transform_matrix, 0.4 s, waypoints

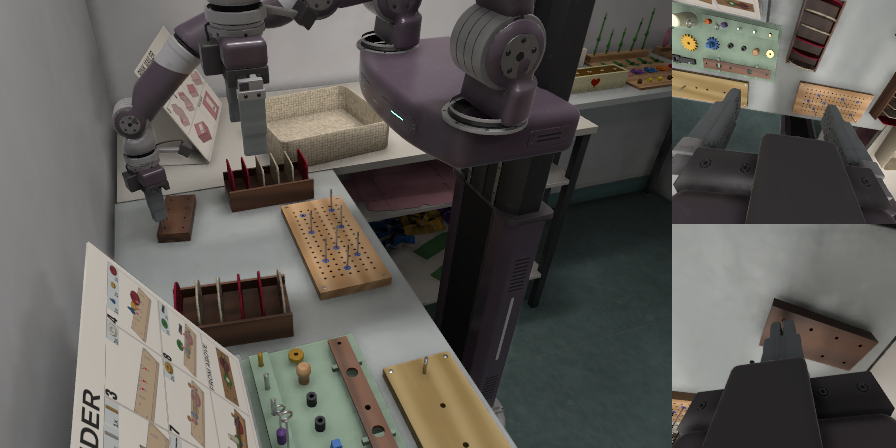R 579 -195 64, -6 4 -100, 33 -94 -5, 3. L 429 196 420, 0 0 -100, 0 -100 0, 94. Base. Camera 525 837 718, -26 -77 -58, -95 32 1
right matrix: 0.941 0.333 -0.059 0.579 0.335 -0.942 0.036 -0.195 -0.043 -0.054 -0.998 0.064; gripper: 0.003
left matrix: 1.000 0.000 0.000 0.429 0.000 -1.000 0.002 0.196 0.000 -0.002 -1.000 0.420; gripper: 0.094
base: 0.000 0.000 0.000

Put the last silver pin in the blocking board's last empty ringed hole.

right matrix: 0.941 0.333 -0.056 0.581 0.335 -0.942 0.034 -0.195 -0.042 -0.051 -0.998 0.083; gripper: 0.000
